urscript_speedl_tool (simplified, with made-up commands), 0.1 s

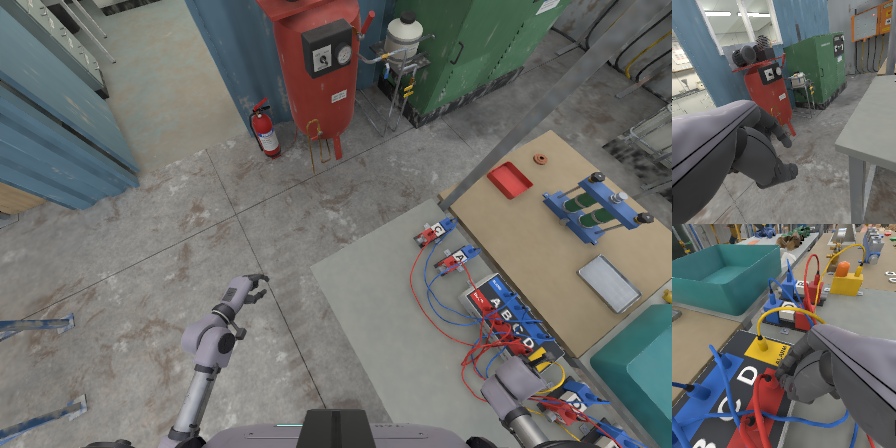R 584 818 -132, 36 80 48, 56 22 -80, 0, tips 12 49 119, 21 50 122, 5 45 63, -12 43 56, -28 40 51. L -240 778 81, 40 89 23, -6 28 -96, 12, tips 15 -27 125, 22 -65 125, 5 -44 74, -11 -40 66, -27 -38 60. Base. Head 0 69. Camera 893, 0 93 36, 100 0 0

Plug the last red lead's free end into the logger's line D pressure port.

right: speedl(in_tool([0.000, 0.000, 0.000, 0.00, 0.00, 0.00]), a=5)
right: rq_move(255)
right: set_thumb([-0.008, -0.048, 0.030])
right: set_index([0.009, 0.037, 0.035])
right: set_middle([0.000, 0.000, 0.000])
right: set_ring([0.000, 0.000, 0.000])
right: set_little([0.000, 0.000, 0.000])
left: speedl(in_tool([0.000, 0.000, 0.000, 0.00, 0.00, 0.00]), a=5)
left: rq_move(223)
left: set_thumb([0.000, 0.000, 0.000])
left: set_index([0.000, 0.000, 0.000])
left: set_middle([0.000, 0.000, 0.000])
left: set_ring([0.000, 0.000, 0.000])
left: set_little([0.000, 0.000, 0.000])
set_base([0.000, 0.000, 0.00])
set_head([0.00, 0.00])
